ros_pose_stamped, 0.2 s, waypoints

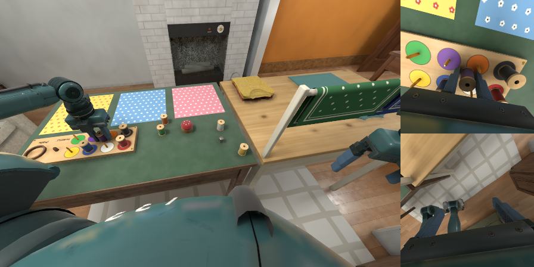R 369 -326 917, 0 0 -100, 0 -100 0, 110. L 360 484 812, -1 0 -100, 42 -91 0, 34. Base. Head 15 48. Camera 105 20 1241, 65 17 -74, 26 -97 0
right_pose: {position: {x: 0.3690, y: -0.3264, z: 0.9167}, orientation: {x: -1.000, y: 0.000, z: 0.000, w: 0.000}}
right_gripper: {position: 0.1100}
left_pose: {position: {x: 0.3597, y: 0.4835, z: 0.8116}, orientation: {x: 0.977, y: 0.215, z: -0.004, w: 0.001}}
left_gripper: {position: 0.0341}
base: {forward: 0.0000, left: 0.0000, turn_left: 0.000}
head: {pan: 0.261, tilt: 0.839}

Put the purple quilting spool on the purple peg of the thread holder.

left_pose: {position: {x: 0.3596, y: 0.4835, z: 0.8117}, orientation: {x: 0.976, y: 0.215, z: -0.003, w: 0.002}}
left_gripper: {position: 0.0281}
